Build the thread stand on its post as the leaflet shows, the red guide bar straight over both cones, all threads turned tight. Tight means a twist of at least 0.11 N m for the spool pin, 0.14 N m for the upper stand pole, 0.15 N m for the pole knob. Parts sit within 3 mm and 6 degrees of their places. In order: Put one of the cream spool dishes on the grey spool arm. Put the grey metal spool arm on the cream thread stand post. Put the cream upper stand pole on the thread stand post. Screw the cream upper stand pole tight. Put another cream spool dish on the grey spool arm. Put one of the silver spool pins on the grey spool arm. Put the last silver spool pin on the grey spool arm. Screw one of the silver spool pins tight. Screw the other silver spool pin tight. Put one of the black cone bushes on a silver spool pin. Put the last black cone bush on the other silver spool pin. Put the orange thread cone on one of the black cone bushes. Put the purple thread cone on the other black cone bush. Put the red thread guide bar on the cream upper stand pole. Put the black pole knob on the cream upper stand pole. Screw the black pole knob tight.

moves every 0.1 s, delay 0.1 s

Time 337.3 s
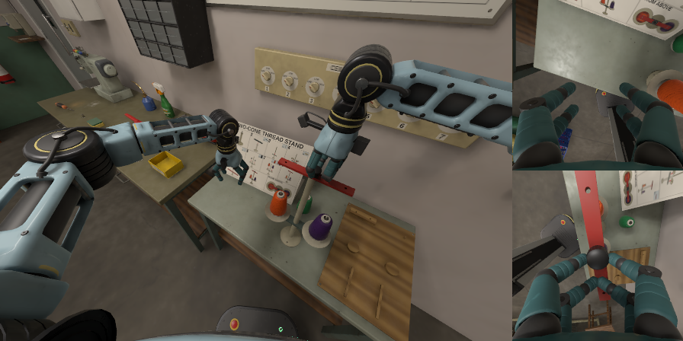C547 R540577320500600500573500568023t518481630i519520631m481506626r481495627e604532279 L477620354500600500597500476059t519537631i519462631m481463631r481537631e420552303

R489498496499572500500e492487501
R488499498500571500500e490488503
R489499501500571500500e490488503
R489499503500571500500
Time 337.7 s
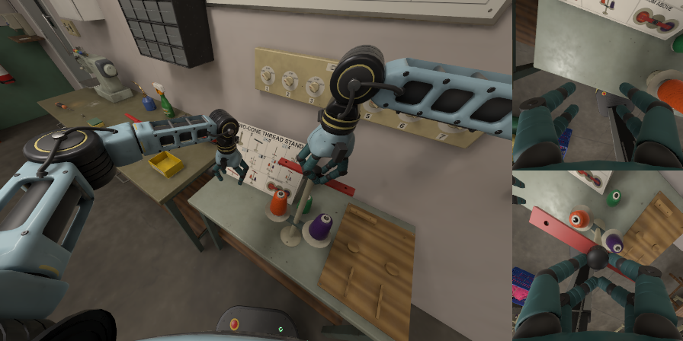C547 R537577319500600499600500490023t518481630i519520631m481506626r481495627e602527279 L477620354500600500597500476059t519537631i519462631m481463631r481537631e420552303

R491498505500572500500
R492498507500572500500
R494499508500571499500e488488502
R496499509500571499500e489487501
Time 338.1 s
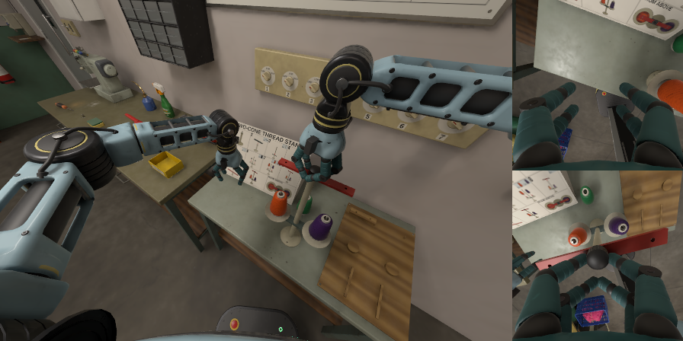C547 R533577320500600500559500419023t518481630i519520631m481506626r481495627e598524280 L477620354500600500597500476059t519537631i519462631m481463631r481537631e420552303

R499499509500571499500e490488500
R501498509500571500500e491489499
R503499509500571500500
R506499508500572499500
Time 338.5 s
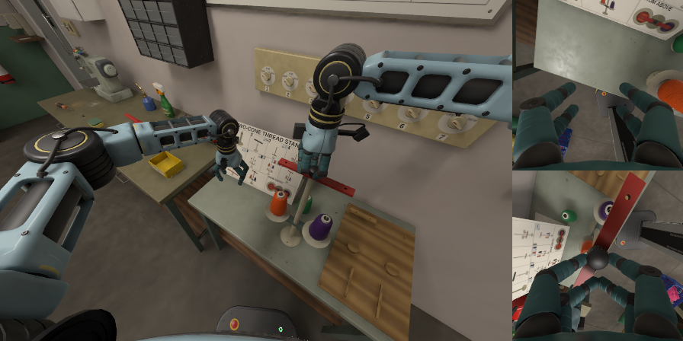C547 R533577324500600500479499402023t518481630i519520631m481506626r481495627e595520279 L477620354500600500597500476059t519537631i519462631m481463631r481537631e420552303

R507498506500572499500
R509498505500572499500
R510498502500571499500
R510499500500571499500e497487492
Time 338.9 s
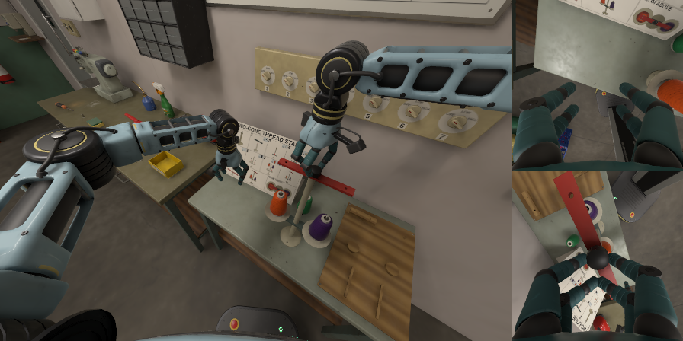C547 R535577327500600500413500452023t518481630i519520631m481506626r481495627e594516278 L477620354500600500597500476059t519537631i519462631m481463631r481537631e420552303

R510498498500571499500e497485490
R508498497500559500500
R505498497500536500500
R502498498500516500500
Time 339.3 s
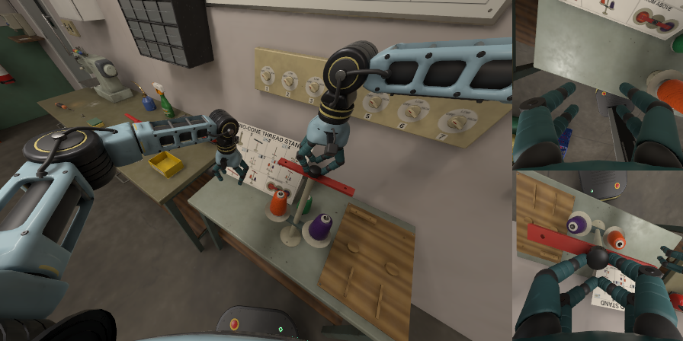C547 R538577328500600500405500530023t518481630i519520631m481506626r481495627e593512275 L477620354500600500597500476059t519537631i519462631m481463631r481537631e420552303

hold
R499498498t501517495i500473488r500511494
hold
Rt500513496i500479492m500492496r500508495
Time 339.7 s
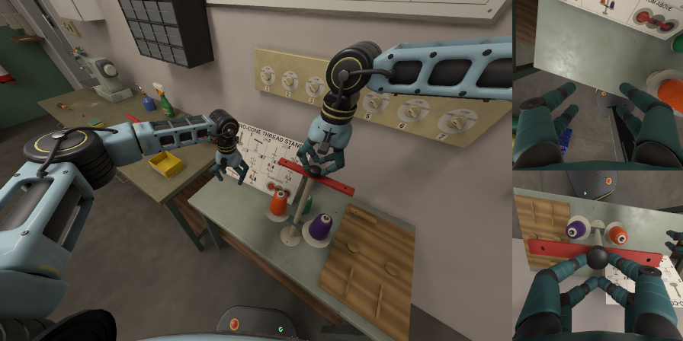C547 R539577328500600500410500543023t518481630i519520631m481506626r481495627e594511274 L477620354500600500597500476059t519537631i519462631m481463631r481537631e420552303

R499499498500498500500t500504499i500493498m500497499r500503499
R498499499500494500500t499499499i500501500m500501500r500499500
R497499499500485500500t500497499i500503500m500503500r500497500
R495499500500474500500t500495499i500505499m500505500r500495500
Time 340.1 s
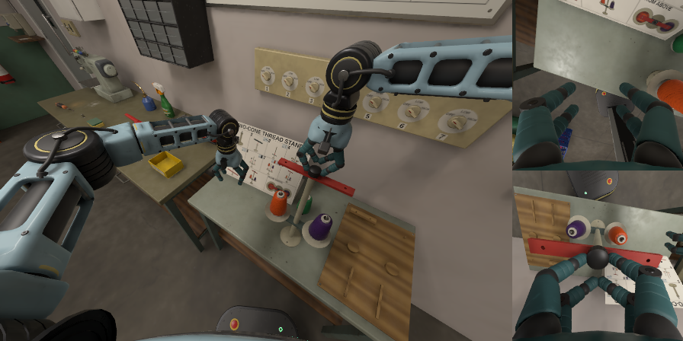C547 R539577328500600500409500541026t518479631i519521631m481507627r481494627e593511274 L477620354500600500597500476059t519537631i519462631m481463631r481537631e420552303

R493499500500458500500t500493500i500507499m500513502r500485502
R491500500500444500500t500493501i500505500m500515504r500484504
R490500498500436500500t500498501i500502500m500513503r500486503
R490500496500433500500m500509502r500491502
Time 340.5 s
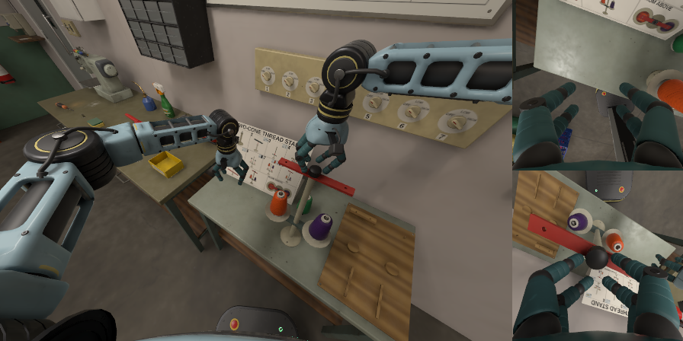C547 R537577328500600500400500499038t518472630i519527630m481517628r481483629e594514277 L477620354500600500597500476059t519537631i519462631m481463631r481537631e420552303

R490500493500432500500t500502500m500505501e500510507
R491500491500432500500m500503501e501509506
R493499490500432501500m500502501e503509504
R495499489500432501500r500499500e505510504
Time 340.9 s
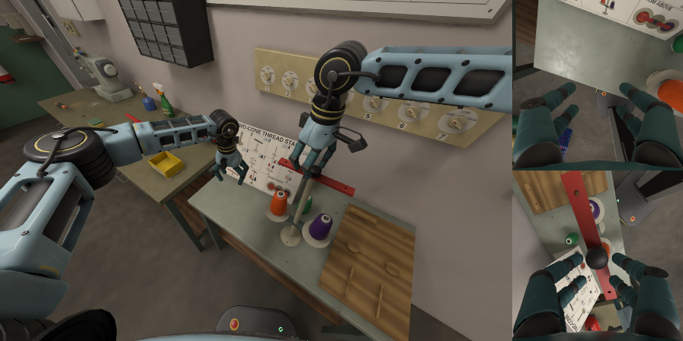C547 R534577326501600500431501428038t518473631i519527631m481525630r481475631e594517279 L477620354500600500597500476059t519537631i519462631m481463631r481537631e420552303

R497499489500432501500e506511503
R499500488501431500500e507511502
R502500488501432500500e508512501
R504500488500432500500e509512500
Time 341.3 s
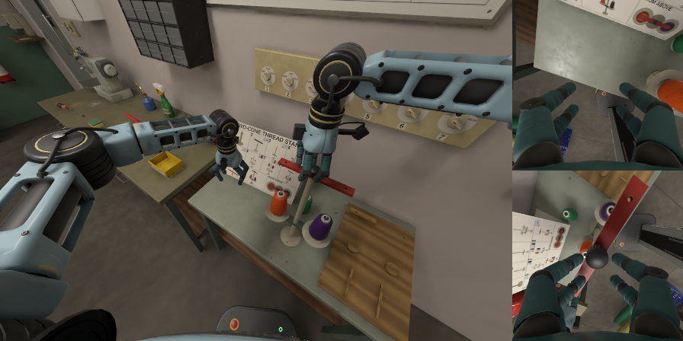C547 R532577323500600500505500400038t518473631i519527631m481526631r481474631e596521280 L477620354500600500597500476059t519537631i519462631m481463631r481537631e420552303

R506499489500432500500e509512500
R507499491500432500500e510512499
R509499493500432500500e510512499
R510500495500432500500e510512498
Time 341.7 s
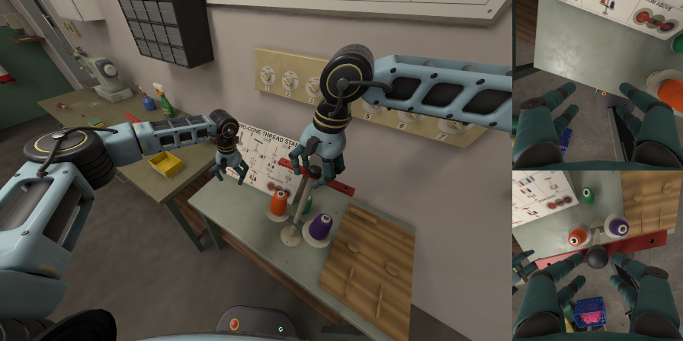C547 R534577320500600501576500435038t518473631i519527631m481527631r481474631e599525280 L477620354500600500597500476059t519537631i519462631m481463631r481537631e420552303

R510500496500432500500e509512498
R511500498500432500500e508512499
R510500501500432500500e506511500
R510499503500431500500e506511500
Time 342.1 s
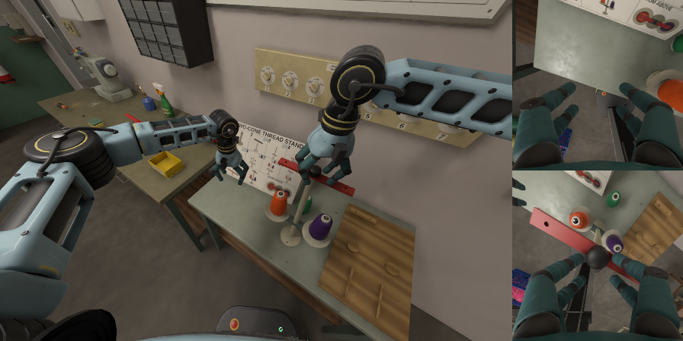C547 R537577319500600501600500510038t518473631i519527631m481527631r481474631e603529279 L477620354500600500597500476059t519537631i519462631m481463631r481537631e420552303

R509500505500431500500e503509501
R508499506500432500500
R506500508500432500500
R504499509500432501500
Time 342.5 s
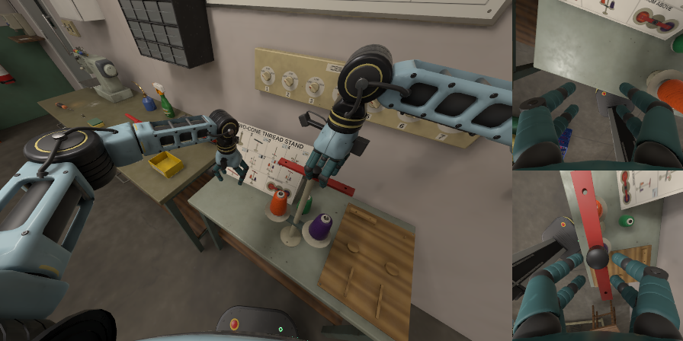C547 R541577320500600500561500579038t518473631i519527631m481527631r481474631e604532279 L477620354500600500597500476059t519537631i519462631m481463631r481537631e420552303

R502500509500432500500
R499500509500432500500e495507507
R497500509501432500500e492504508
R495499508500435500500e492503508
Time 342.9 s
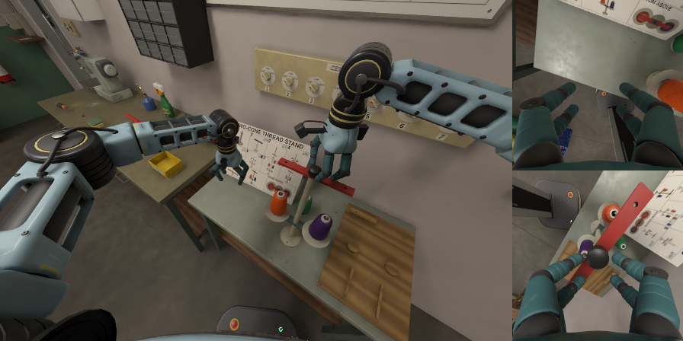C547 R542577324500600500486500599038t518473631i519527631m481527631r481474631e603535281 L477620354500600500597500476059t519537631i519462631m481463631r481537631e420552303

R496499505500454500500
R498499502500475500500
hold
hold
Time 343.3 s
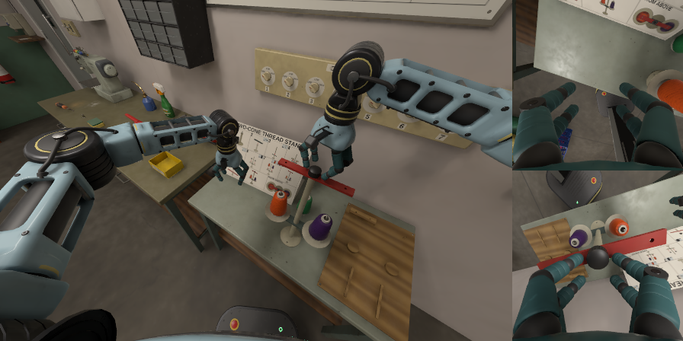C547 R541577326500600499432501574038t518473631i519527631m481527631r481474631e602536283 L477620354500600500597500476059t519537631i519462631m481463631r481537631e420552303

hold
hold
R499500499t500512500i500489500m500488500r500511500
hold
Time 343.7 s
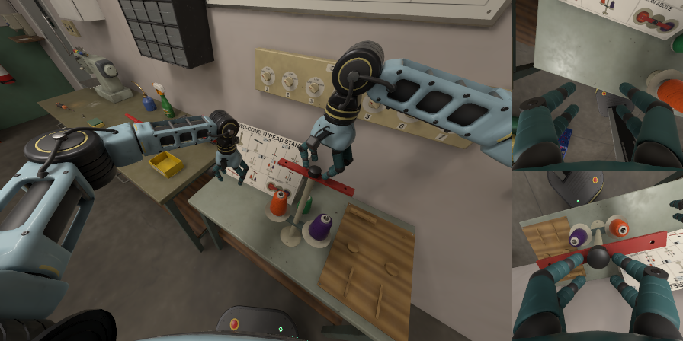C547 R541577327500600500431501572038t518473631i519527631m481526631r481474631e602536283 L477620354500600500597500476059t519537631i519462631m481463631r481537631e420552303

Rt500511500i500489500m500489500r500511500
Rt500502499i500496499m500496498r500503499
Rt500508496i500486495m500490495r500510496
Rt500514493i500476489m500482490r500517491
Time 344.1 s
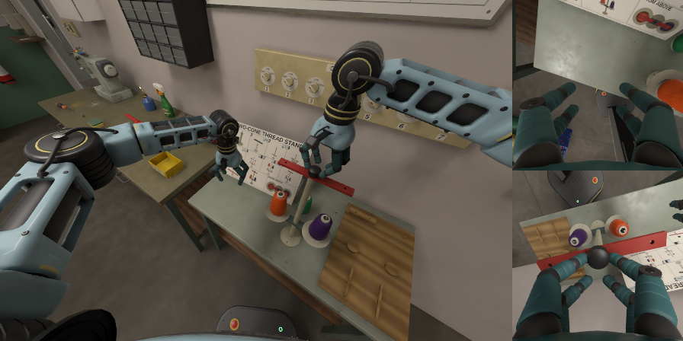C547 R540577327500600500431500572026t518480632i519522632m481515631r481484630e601536283 L477620354500600500597500476059t519537631i519462631m481463631r481537631e420552304

R501500497500513500500t500516493i500476489m500482491r500518491
R503499494500535500500t500519493i500474489m500485493r500515493
R504499491500556500500
R503499488500567500500e506495493
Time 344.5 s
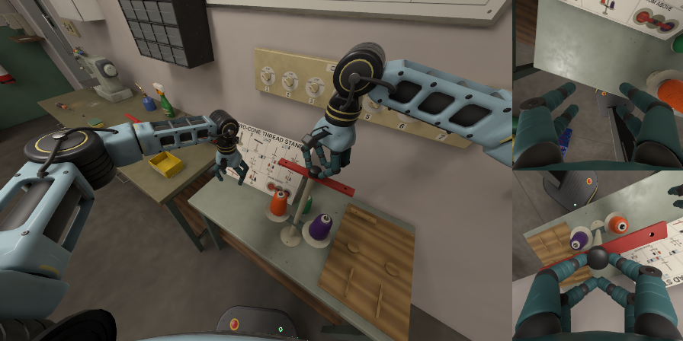C547 R541577326500600499449500586023t518481630i519520631m481505626r481494626e602536282 L477620354500600500597500476059t519537631i519462631m481463631r481537631e420552303

R501499487500571500500e505493493
R499499487500572499500e503491494
R497498488499572499500e502491495
R495499489499571500500e499491497
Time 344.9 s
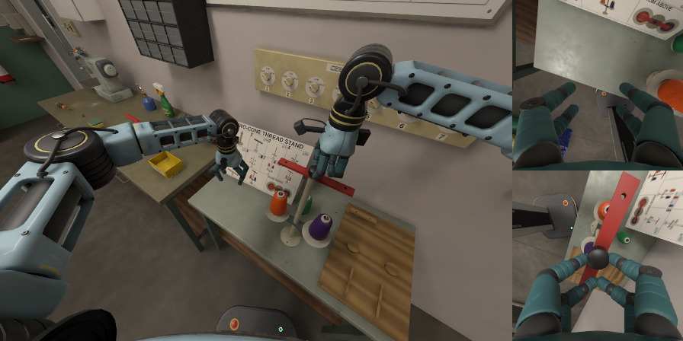C547 R541577322500600500529500596023t518481630i519521631m481505626r481494627e604534280 L477620354500600500597500476059t519537631i519462631m481463631r481537631e420552303

R493499490500571500500e498491498
R491499492500571500500e495490500
R490499494500572500500e494490501
R489499496500572500500e492489502
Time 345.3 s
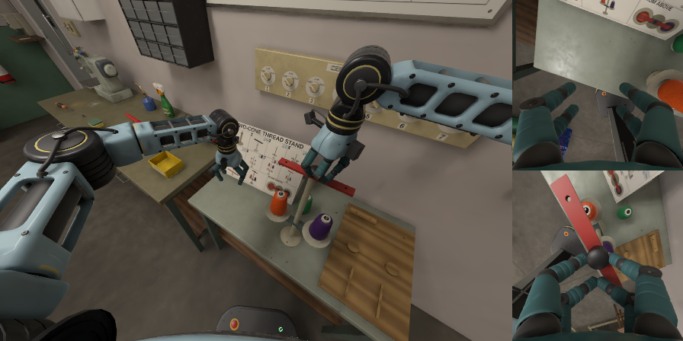C547 R539577319500600500591500542023t518481631i519520631m481505626r481494627e604530278 L477620354500600500597500476059t519537631i519462631m481463631r481537631e420552303

R489499498500572500500e490489503
R489499501500571500500e489489504
R490499503500571500500e489489504
R491499505500571500500e488489504
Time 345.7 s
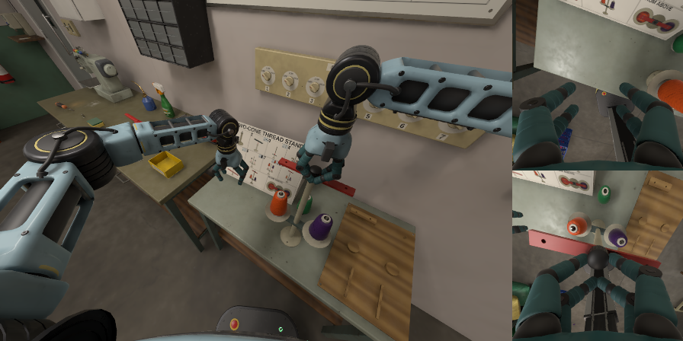C547 R535577319500600500591500460023t518481631i519521631m481505626r481494627e601527279 L477620354500600500597500476059t519537631i519462631m481463631r481537631e420552303

R492499506500572500500e488489503
R494499508500572500500e488489503
R496499509500572500500e489489502
R499499509500571500500e490489501
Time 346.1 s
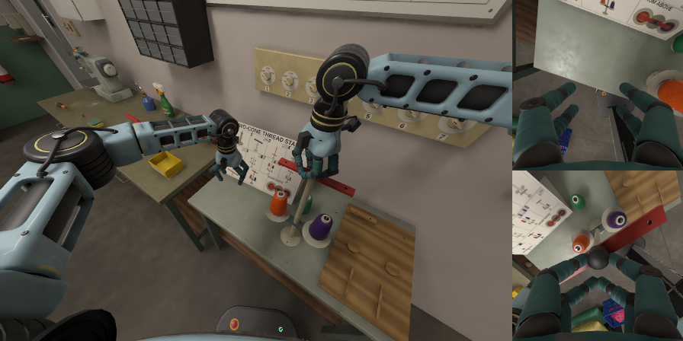C547 R533577322500600500530500405023t518481631i519520631m481505626r481494627e597523280 L477620354500600500597500476059t519537631i519462631m481463631r481537631e420552303

R501499509500571499500
R503499508500571499500
R505499508500572500500
R507499506500572500500
